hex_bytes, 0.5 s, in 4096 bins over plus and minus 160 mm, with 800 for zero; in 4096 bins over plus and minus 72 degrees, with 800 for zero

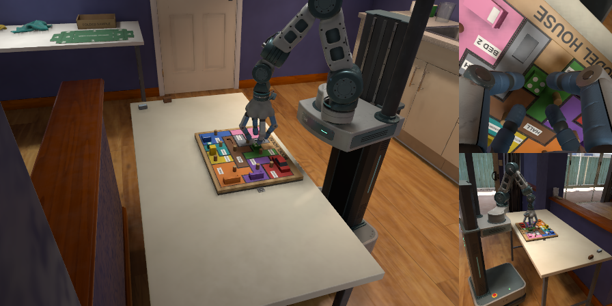R 127 654 1100, 0 100 0, 16 0 -99, 45, tips 0 -32 157, 32 0 157, 0 32 157, -32 0 157. Base. Camera 729, 1 56 83, 100 -3 0

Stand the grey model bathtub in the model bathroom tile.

7FF7FA65D800800800ADD800800800800800800800800800800800800800800800
